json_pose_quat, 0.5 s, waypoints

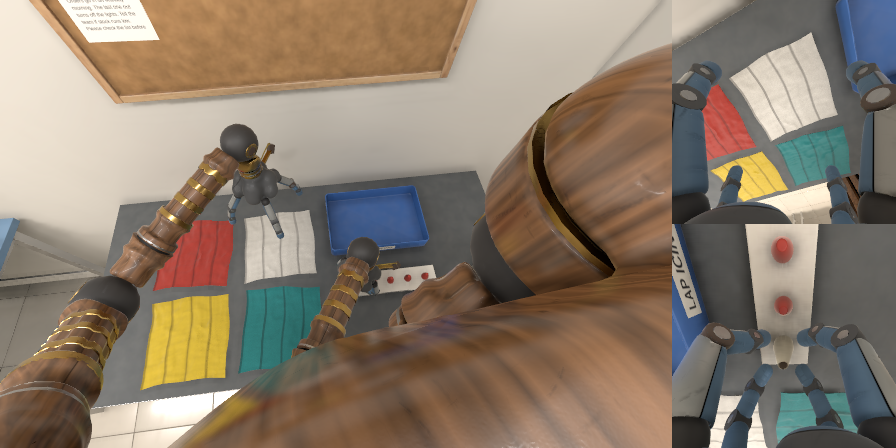R 285 -210 880, 0 0 -100, -39 92 0, 54, tips 0 -37 179, 37 0 179, 0 37 179, -37 0 179. L 586 -44 1066, 0 0 -100, 0 -100 0, 195, tips 0 110 179, 110 0 179, 0 -110 179, -110 0 179. Base. Head -28 64. Camera 90 -28 1859, 38 -20 -90, -46 -89 0
{"right": {"position": [0.285, -0.210, 0.880], "rotation": [0.001, -0.199, 0.980, -0.002], "gripper": 0.054, "thumb": [0.000, -0.037, 0.179], "index": [0.037, 0.000, 0.179], "middle": [0.000, 0.037, 0.179], "ring": [-0.037, 0.000, 0.179]}, "left": {"position": [0.586, -0.044, 1.066], "rotation": [0.001, -1.000, 0.000, 0.001], "gripper": 0.195, "thumb": [0.000, 0.110, 0.179], "index": [0.110, 0.000, 0.179], "middle": [0.000, -0.110, 0.179], "ring": [-0.110, 0.000, 0.179]}, "base": [0.000, 0.000, 0.000], "head": [-0.480, 1.119]}

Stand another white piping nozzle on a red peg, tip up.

{"right": {"position": [0.284, -0.246, 0.933], "middle": [0.000, 0.037, 0.180]}, "left": {"position": [0.586, -0.043, 1.067]}}
